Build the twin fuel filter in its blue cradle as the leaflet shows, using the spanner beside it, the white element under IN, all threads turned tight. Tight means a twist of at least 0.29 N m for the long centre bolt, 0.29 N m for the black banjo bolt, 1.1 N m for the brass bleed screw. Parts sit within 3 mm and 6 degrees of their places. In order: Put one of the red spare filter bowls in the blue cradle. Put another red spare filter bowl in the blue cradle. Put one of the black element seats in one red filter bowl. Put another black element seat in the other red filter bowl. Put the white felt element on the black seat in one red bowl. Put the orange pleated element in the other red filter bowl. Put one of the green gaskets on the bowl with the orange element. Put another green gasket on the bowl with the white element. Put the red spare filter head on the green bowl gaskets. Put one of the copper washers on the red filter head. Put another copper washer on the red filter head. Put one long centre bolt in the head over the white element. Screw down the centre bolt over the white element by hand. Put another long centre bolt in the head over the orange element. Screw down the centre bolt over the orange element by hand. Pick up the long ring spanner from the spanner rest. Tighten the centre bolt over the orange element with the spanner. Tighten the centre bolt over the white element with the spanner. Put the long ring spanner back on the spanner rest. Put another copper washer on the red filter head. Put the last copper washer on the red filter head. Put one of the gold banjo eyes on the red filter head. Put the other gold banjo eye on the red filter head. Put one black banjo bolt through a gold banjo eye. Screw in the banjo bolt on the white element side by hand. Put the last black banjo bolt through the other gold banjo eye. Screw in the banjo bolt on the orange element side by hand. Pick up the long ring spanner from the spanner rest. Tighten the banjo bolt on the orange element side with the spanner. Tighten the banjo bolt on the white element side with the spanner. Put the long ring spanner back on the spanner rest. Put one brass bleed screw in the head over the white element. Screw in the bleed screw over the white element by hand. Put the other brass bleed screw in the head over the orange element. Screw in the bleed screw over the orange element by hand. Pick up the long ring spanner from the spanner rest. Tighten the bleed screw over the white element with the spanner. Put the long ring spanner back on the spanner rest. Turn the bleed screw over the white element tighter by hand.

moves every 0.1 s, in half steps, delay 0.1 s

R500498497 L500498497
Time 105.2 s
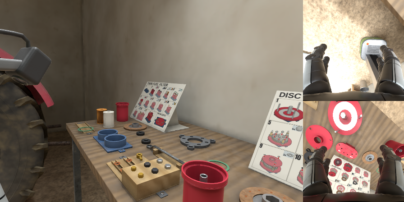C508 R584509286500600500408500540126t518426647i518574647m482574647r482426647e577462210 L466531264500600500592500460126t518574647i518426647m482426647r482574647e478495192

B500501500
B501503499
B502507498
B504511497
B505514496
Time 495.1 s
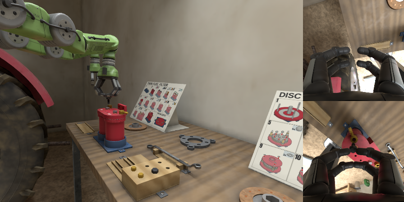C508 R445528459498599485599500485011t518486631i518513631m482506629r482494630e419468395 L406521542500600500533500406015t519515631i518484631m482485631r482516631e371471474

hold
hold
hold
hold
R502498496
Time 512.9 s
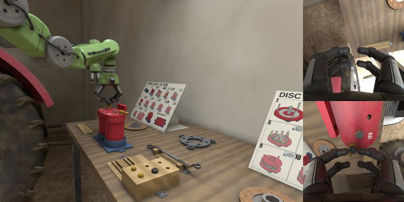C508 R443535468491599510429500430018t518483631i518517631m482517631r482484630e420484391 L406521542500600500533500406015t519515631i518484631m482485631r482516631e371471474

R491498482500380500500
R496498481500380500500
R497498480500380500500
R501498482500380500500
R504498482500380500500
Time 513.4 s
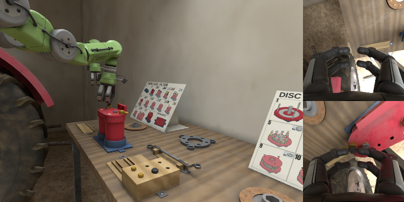C508 R442535464486599497519500402018t518483631i518517631m482517631r482484630e421478394 L406521542500600499533500406015t519515631i518484631m482485631r482516631e371471474

R510498483500380500500
R511498484501380502500
R513498488501380502500
R513498490502388499500t500504500i500497500m500497500r500502501
R508498494502428499500t500506500i500495500m500495500r500504501
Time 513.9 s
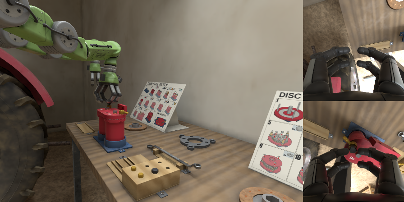C508 R445535460496599487596500471018t518483631i518517631m482517631r482484630e420472396 L406521542500600499533500406015t519515631i518484631m482485631r482516631e371471474

Ri500495500m500495500r500505500
R500498497500496500500t500499500i500495500m500495500r500505500
Ri500500499m500495500r500506500
Rt500499499i500500499m500495500r500505500
Rm500495500r500505500
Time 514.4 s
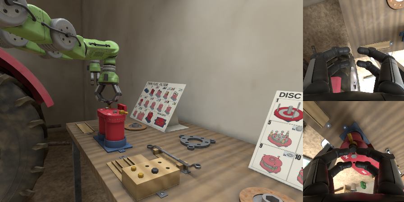C508 R446535460499599487600500492012t518485631i518513631m482510631r482491631e420471396 L406521542500600500533500406015t519515631i518484631m482485631r482516631e371471474

Rt500501499i500499499m500499499r500501499
Rt500504498i500495498m500497497r500504497
Ri500494497m500496496
Rt500504498i500493497m500495497r500505497
Rt500505498i500492497m500495498r500505498
Ri500491496m500494498r500506497
Rt500506497i500490495m500493497r500507496
Rt500507497i500489495m500492496r500508496
R498500497500508500500
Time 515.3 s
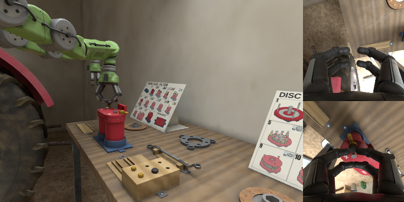C508 R446535460499599487600500492011t518486631i518513631m482506629r482494630e420471396 L406521542500600499533500406015t519515631i518484631m482485631r482516631e371471474

R493500498500548500500t500508496i500487494m500491495r500509495
R488500501500592500500
R485500504500616500500
R488500507500620500500
R490502510498620501500
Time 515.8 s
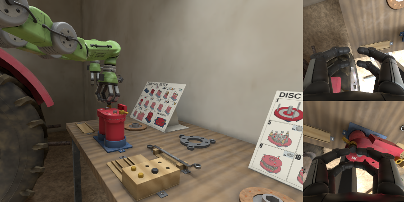C508 R443535462490599491566500425011t518486631i518513632m482506630r482494630e421475395 L405521542500600500533500406015t519515631i518484631m482485631r482516631e371471474

R494502512498620501500
R497502512500620500500
R500502513500620500500
R504502512500620500500
R508502511500620500500
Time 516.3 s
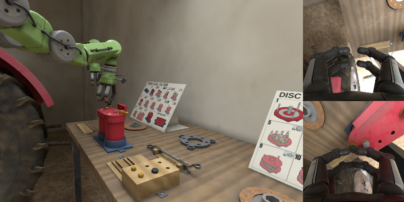C508 R442535466487599505464500407011t518486631i518513632m482506630r482494630e421482392 L405521542500600499533500406015t519515631i518484631m482485631r482516631e371471474

R512502509500620500500
R513502508500620500500
R515502504500622500500
R517502500500620500500
R518502497500620500500
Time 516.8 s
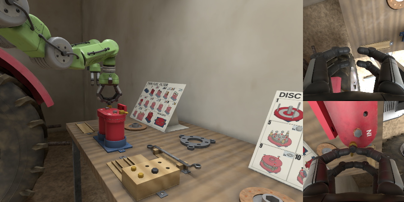C508 R446535469498599514401500489011t518486631i518513632m482506630r482494630e419487390 L406521542500600499533500406015t519515631i518484631m482485631r482516631e371471474

R517502492500620500500
R516502488500620500500
R514502485499620498500
R511502482499620498500
R508502481499620498500
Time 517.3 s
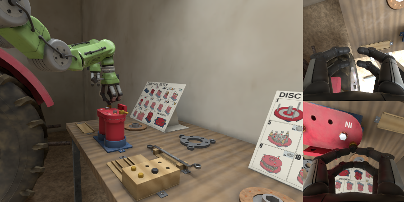C508 R450535467511599508445500583011t518486631i518513632m482506630r482494630e417488391 L406521542500600499533500406015t519515631i518484631m482485631r482516631e371471474

R504502479500620500500
R502502479500620500500
R497502480500620500500
R494502479499612498500t500506496i500490494m500493496r500507496
R495500486499572498500t500502499i500496498m500497499r500503499
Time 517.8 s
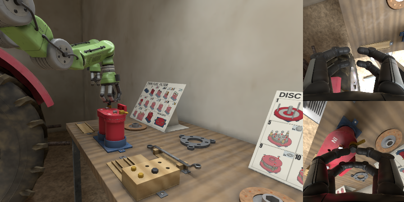C508 R450535463512599494547499588011t518486631i518513632m482506630r482494630e418486394 L406521542500600500533500406015t519515631i518484631m482485631r482516631e371471474

Rt500499500i500501500m500501500r500499500
Rt500498500
R499500496t500498500i500503500m500502499r500498499
R499500496t500497500i500503500m500502499r500498499
Rt500495500i500506500m500507500r500493500
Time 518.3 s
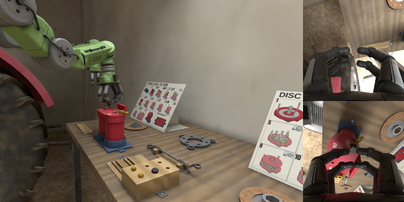C508 R450536462512599492557500582015t518484631i518515631m482508629r482492630e418486394 L406521542500600500533500406015t519515631i518484631m482485631r482516631e371471474

Rt500498500i500504500m500508501r500491501
Rt500500499i500501499m500507501
hold
hold
Rt500501500i500499500
hold
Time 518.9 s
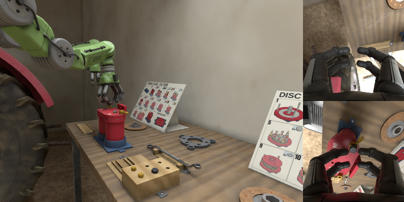C508 R450536462512599492557500582018t518483630i518517631m482516630r482483631e418486394 L406521542500600499533500406015t519515631i518484631m482485631r482516631e371471474

hold
R502498503500452500500
R504498509500404500500
R502498513500382500500
R500498513500382500500
R496500511500380500500
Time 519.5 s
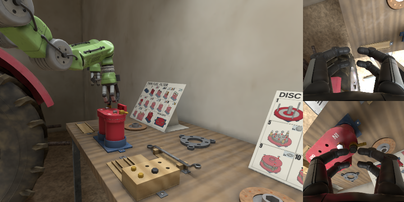C508 R451536465514599502484500599018t518483630i518517631m482516630r482483631e417487392 L406521542500600499533500406015t519515631i518484631m482485631r482516631e371471474

R493498510501380502500
R488498511501380502500
R487498510502380499500
R486498505502380499500
R483498500500380500500
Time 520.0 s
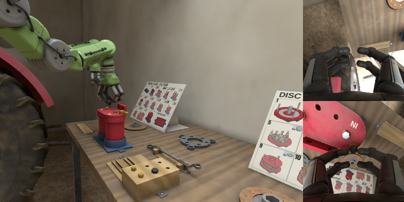C508 R448536469505599513405500531018t518483630i518517631m482516630r482483631e418488389 L406521542500600499533500406015t519515631i518484631m482485631r482516631e371471474

R482498496500380500500
R482498493501380502500
R486498491501380502500
R486498488500380500500
R488498484500380500500
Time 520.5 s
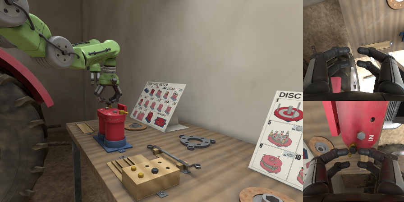C508 R443536467489599508437500422018t518483630i518517631m482516630r482483631e420484391 L406521542500600500533500406015t519515631i518484631m482485631r482516631e371471474

R490498483500380500500
R496498481502382499500
R498498481502380499500
R502498479500380500500
R506498481500380500500
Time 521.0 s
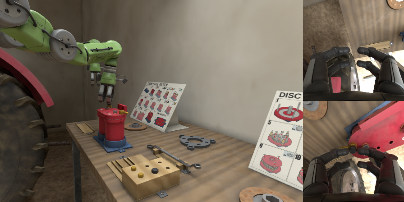C508 R442536463487599496529500404018t518483630i518517631m482516630r482483631e421478394 L406521542500600500533500406015t519515631i518484631m482485631r482516631e371471474

R508500484500380500500
R512498486500380500500
R513498488500380500500
R513498490500388500500t500503500i500497500m500498500r500503500
R508498494500428500500t500505500i500495500m500495500r500505500
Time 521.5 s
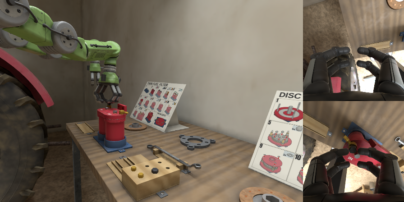C508 R446536460497599487598500480017t518483630i518517631m482516630r482484631e420472396 L406521542500600499533500406015t519515631i518484631m482485631r482516631e371471474

R502498496500472500500i500495500r500505500
Rt500501500i500495500m500495500r500505500
Rt500498500i500499500m500495500r500505500
Rm500495500r500505500
Rm500495500r500505500
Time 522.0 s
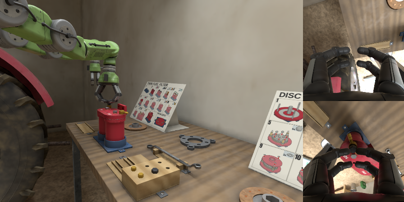C508 R446536460499599486600500492012t518485631i518513631m482509630r482491631e420472396 L406521542500600499533500406015t519515631i518484631m482485631r482516631e371471474

Rm500495500r500505500
Rt500504498i500496498m500498498r500503498
Rt500505498i500494497m500496497r500504496
hold
Rt500505498i500492496m500495497r500505497
Rt500506498i500491496m500494497r500506497
Rt500506497i500490495
Rt500507497i500489495m500493497r500507497
Rt500507496i500488494m500492496r500508496
hold
R498500497500508500500t500508496i500487493m500491495r500509495
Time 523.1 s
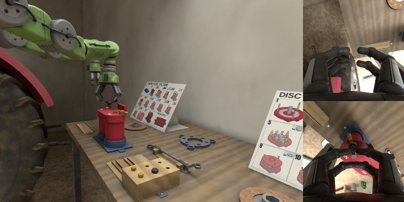C508 R446535460499599486600500492011t518486631i518513631m482506630r482494630e420472396 L406521542500600499533500406015t519515631i518484631m482485631r482516631e371471474

R493500498500548500500e505498504 Le502502503
R487500500500592500500
R485500504500616500500
R488500507500620500500
R490500510500620500500
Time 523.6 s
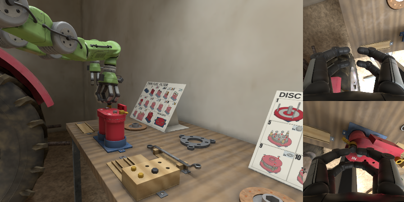C508 R443535462490599491566500425011t518486631i518513631m482506630r482494630e421475395 L405521542500600500533500406015t519515631i518484631m482485631r482516631e371472474

R492500513500622500500
R497500512500622500500
R500500513500620500500
R504500512500620500500
R508500511501620502500
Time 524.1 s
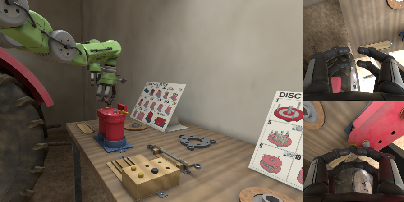C508 R442535466488599505464500407011t518486631i518513631m482506630r482494630e420482392 L405521542500600499533500406015t519515631i518484631m482485631r482516631e371472474

R512500509501620502500
R513500508500620500500
R515502504500620500500
R517502500500620500500
R518502497500620500500
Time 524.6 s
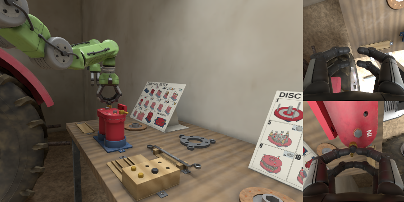C508 R446536469498599514401500489011t518486631i518513631m482506630r482494630e419487389 L406521542500600499533500406015t519515631i518484631m482485631r482516631e371472474

R517502492500620500500
R516502488500620500500
R514502485500620500500
R511502482500622500500
R508502481499620498500
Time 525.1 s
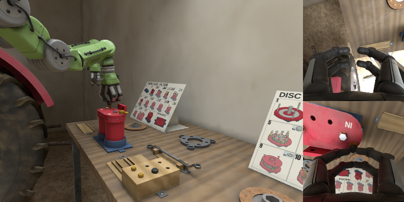C508 R450536467511599508445499583011t518486631i518513632m482506630r482494630e417488390 L406521542500600499533500406015t519515631i518484631m482485631r482516631e371472474

R504502479499620498500
R502502479500620500500
R497502480500620500500
R496500481500612500500t500506497i500490495m500493496r500507496
R495500486500572500500t500502499i500496499m500498499r500502499
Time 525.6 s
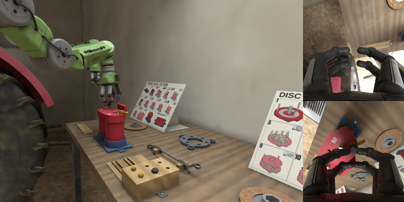C508 R450536463512599494547499588011t518486631i518513632m482506630r482494630e418486394 L406521542500600500533500406015t519515631i518484631m482485631r482516631e371472474

Rt500499500i500501500m500501500r500499500
Rt500498500
Rt500497500i500503500m500502500r500498500
R499500496t500497500i500503500m500502500r500498500
Rt500495500i500506500m500507500r500493500
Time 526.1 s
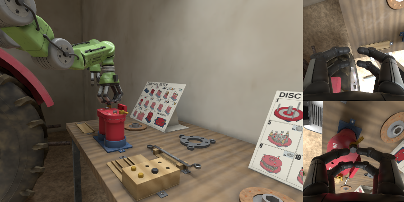C508 R450536462511599493557500582016t518484631i518515631m482508630r482492630e418486394 L406521542500600499533500406015t519515631i518484631m482485631r482516631e371472474

R500498497500500500500t500499499i500504499m500508500r500491500
Ri500502499m500507500
Ri500499499
Rt500501500i500498500
hold
hold
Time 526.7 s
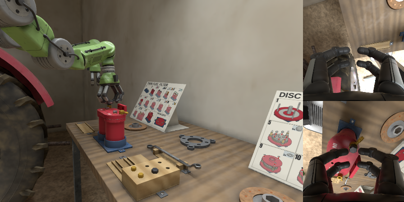C508 R450536462511599492557500582018t518483631i518517631m482516630r482483630e418486394 L406521542500600499533500406015t519515631i518484631m482485631r482516631e371472474

R502498503500452500500
R503498510500404500500
R500498513500382500500
R500498513500380500500
R497498512502380499500
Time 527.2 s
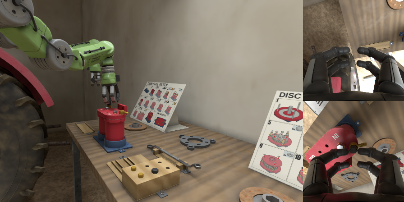C508 R451536465513599502484500599018t518483631i518517631m482516630r482483630e417487392 L406521542500600499533500406015t519515631i518484631m482485631r482516631e371472474

R493498510502380499500
R489498508500380500500
R486498508500380500500
R485500506500380500500
R484500502501380502500
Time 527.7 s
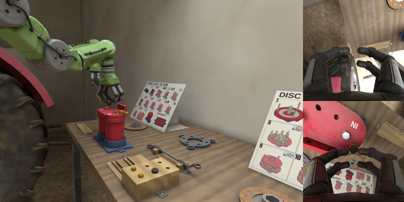C508 R448536469505599513405500531018t518483631i518517631m482516630r482483630e418488389 L406521542500600499533500406015t519515631i518484631m482485631r482516631e371472474

R483498498501382502500
R482498493500382500500
R484498489500380500500
R488496487502380499500
R489496486501380502500
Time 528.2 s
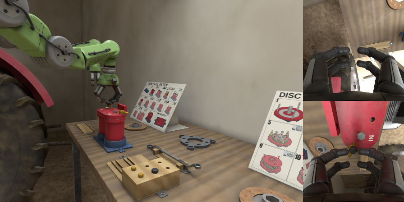C508 R443536468491599510429500430018t518483631i518517631m482516630r482483630e420485390 L406521542500600500533500406015t519515631i518484631m482485631r482516631e371472474

R490498483500380500500
R494498482500380500500
R497500480500380500500
R503498480501380502500
R506498481500380500500
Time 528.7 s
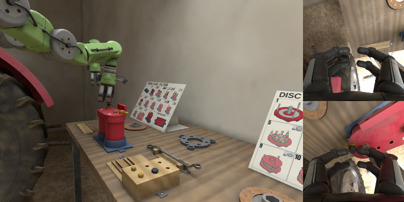C508 R442536463487599496529500404018t518483631i518517631m482516630r482483630e421478394 L406521542500600499533500406015t519515631i518484631m482485631r482516631e371472474

R510498483500380500500
R511498484500380500500
R512498489500380500500
R513498490502388499500t500503500i500497500m500498500r500503500
R508498494500428500500t500505500i500495500m500495500r500505500
